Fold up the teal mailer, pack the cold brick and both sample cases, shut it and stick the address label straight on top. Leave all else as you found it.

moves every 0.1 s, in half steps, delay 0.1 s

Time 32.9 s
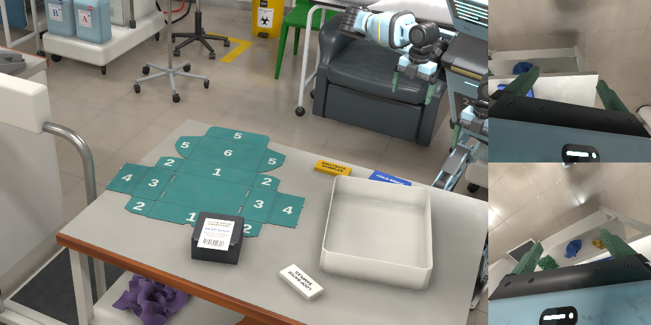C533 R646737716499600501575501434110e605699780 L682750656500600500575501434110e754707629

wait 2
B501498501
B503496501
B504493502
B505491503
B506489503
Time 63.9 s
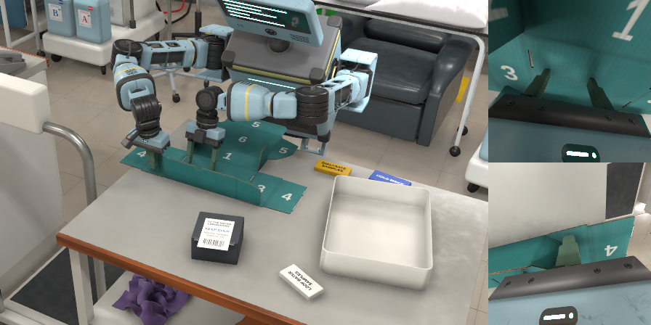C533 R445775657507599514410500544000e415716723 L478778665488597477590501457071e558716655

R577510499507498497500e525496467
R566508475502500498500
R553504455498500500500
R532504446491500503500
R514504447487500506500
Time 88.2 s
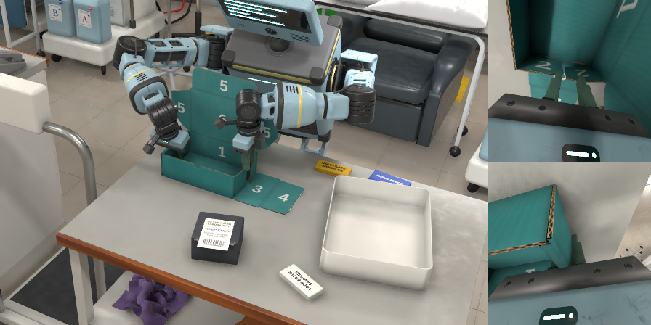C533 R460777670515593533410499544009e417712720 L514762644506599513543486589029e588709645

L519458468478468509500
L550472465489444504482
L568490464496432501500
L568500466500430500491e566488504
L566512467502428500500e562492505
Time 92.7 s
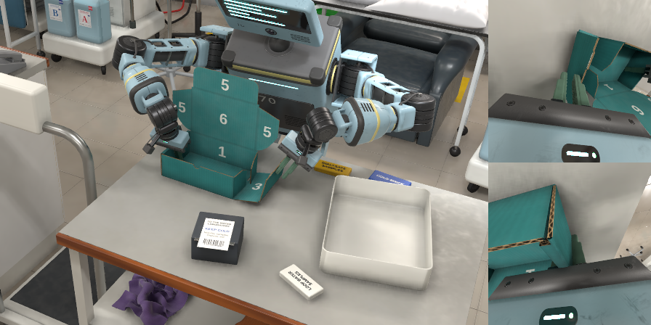C533 R460777669515593532410499544009e417712720 L536758631456587521421451537018e632715649

L436476523511500522521
L431494526509500520500
L427508528508500515526
L427522530505500509500
L429530528502500502514
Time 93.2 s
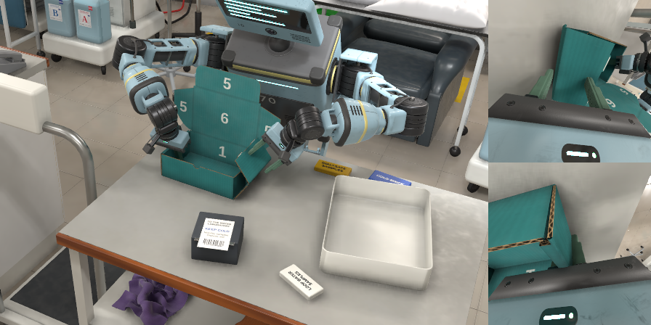C533 R460777669515593532410499544009e417712720 L519754639441576528431435533067e626717646

L442528522496500489500
L455522516489500476489
L471516508488500474500e441456499
L486518500489500476494
L496520497491500468500
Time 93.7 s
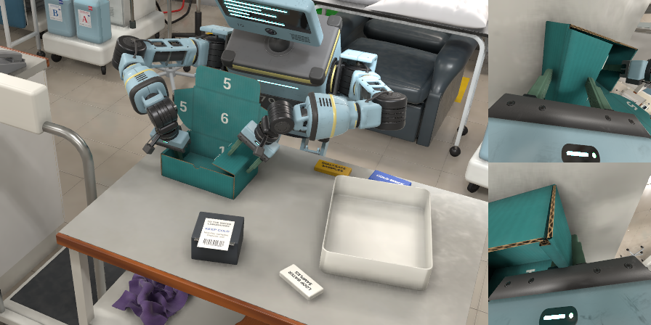C533 R460777669515593532410499544009e417712720 L507760644453585522423448537060e610712644

L496522499492500460495
L498526500494502457500
L498532502497502453491
L504538503499504449500
L503542505503506454490
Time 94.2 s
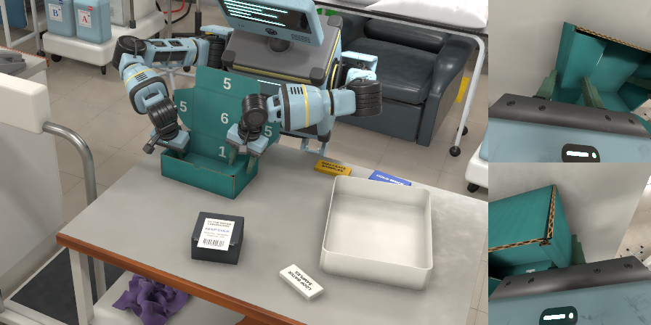C533 R460777669515593532410499544009e417712720 L508765644490598516410484540046e592704646

L506544501509504469500
L504548503512502488490
L506540499509500497489
L504534499504500499490
L507526497502500500488
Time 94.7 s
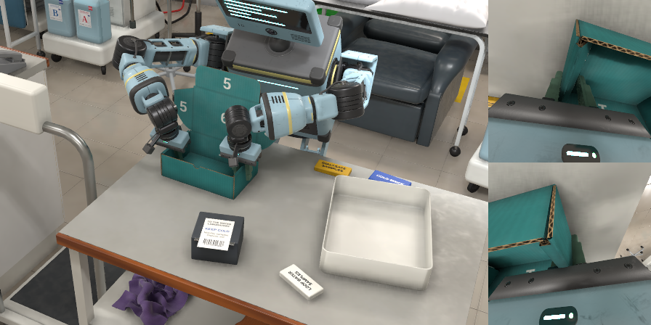C533 R460777669515593532410499544009e417712720 L511772644511597521410501543025e579707647

L507520497502500500490
L505514497502500500491
L505510497502500500492
hold
hold
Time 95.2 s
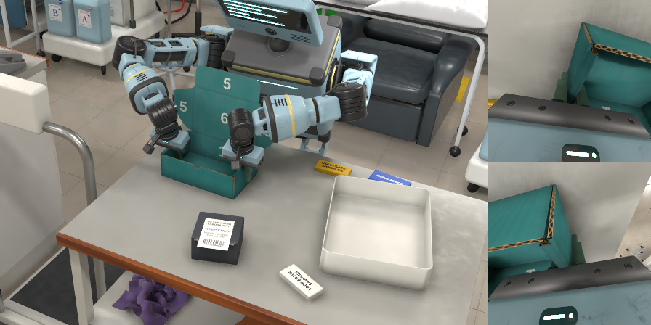C533 R460777669515593532410499544009e417712720 L512774643510597521410500543010e582708647

hold
hold
hold
L502512502511498494500
L503516507522498489500
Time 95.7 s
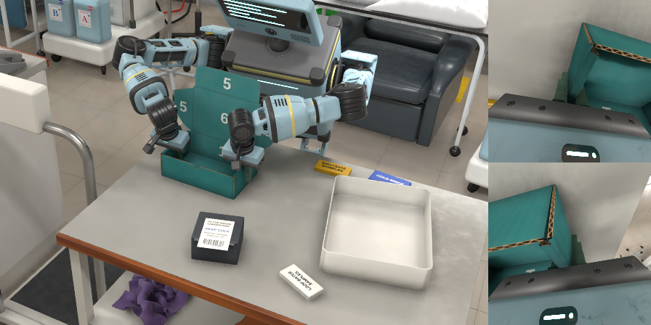C533 R460777669515593532410499544009e417712720 L512774643510597521410500543009e582708647

L505524507524498489500
L505532507522498491500
L503542507
L503548505507498497500
L502548502504498499500
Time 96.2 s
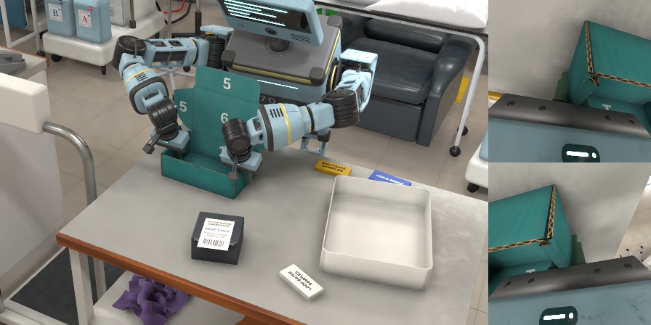C533 R460777669515593532410499544009e417712720 L513776644517592535410500543009e577714647

L502550502
L502550502
hold
hold
hold
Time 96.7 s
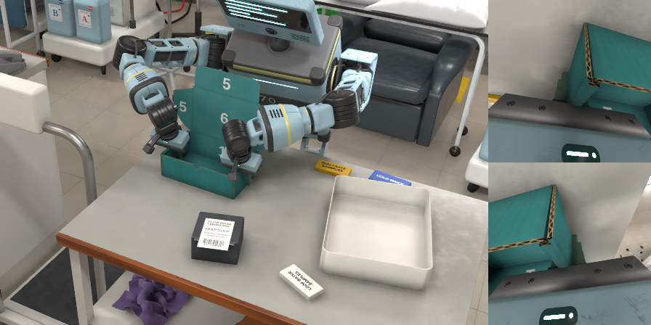C533 R460777669515593532410499544009e417712720 L513777644517593534410500544009e577714647

hold
L497504493500500500500
hold
hold
hold
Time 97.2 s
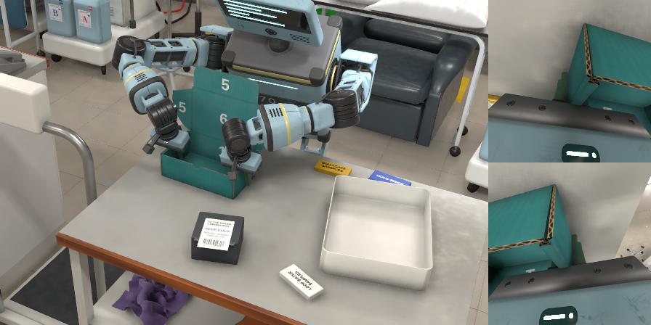C533 R460777669515593532410499545009e417712721 L513777644516593532410500544009e577714647

L498504498504498499500
L496502497500500500500
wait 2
L498504498
hold
R501532504509498493519 L498504498502500498519
hold
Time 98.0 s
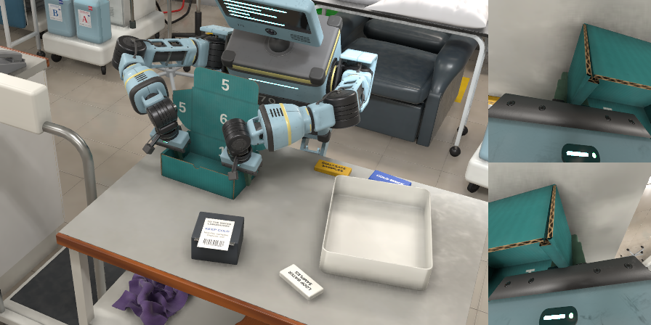C533 R460777669515593532410499544009e417712720 L513777644516594531411500545009e577713647

hold
R499530506
hold
R499530508513500496500
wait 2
R494492499496498501500 L498488498485498508500
